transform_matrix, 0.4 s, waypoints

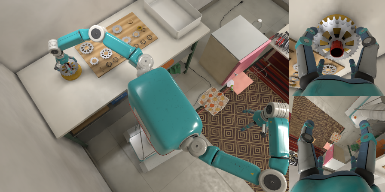R 375 -304 283, 0 0 -100, 0 100 0, 126, tips 0 -73 123, 72 0 123, 0 72 123, -72 0 123. L -364 643 93, 0 0 -100, -100 -6 0, 116, tips 0 65 123, 65 0 124, 0 -64 124, -65 0 124. Base. Camera -237 -268 1332, 17 33 -93, 87 -49 -1
right matrix: -1.000 0.003 0.000 0.375 0.003 1.000 0.001 -0.304 0.000 0.001 -1.000 0.283; gripper: 0.126; thumb: 0.000 -0.073 0.123; index: 0.072 0.000 0.123; middle: 0.000 0.072 0.123; ring: -0.072 0.000 0.123
left matrix: 0.058 -0.998 -0.004 -0.364 -0.998 -0.058 -0.002 0.643 0.002 0.004 -1.000 0.093; gripper: 0.116; thumb: 0.000 0.065 0.123; index: 0.065 0.000 0.124; middle: 0.000 -0.064 0.124; ring: -0.065 0.000 0.124
base: 0.000 0.000 0.000

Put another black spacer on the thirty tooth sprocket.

right matrix: -1.000 0.002 -0.001 0.375 0.002 1.000 0.002 -0.304 0.001 0.002 -1.000 0.283
left matrix: 0.195 -0.981 -0.004 -0.322 -0.981 -0.195 -0.003 0.629 0.002 0.005 -1.000 0.130; gripper: 0.089; thumb: 0.000 0.054 0.123; index: 0.048 0.000 0.124; middle: 0.000 -0.048 0.123; ring: -0.046 0.000 0.123
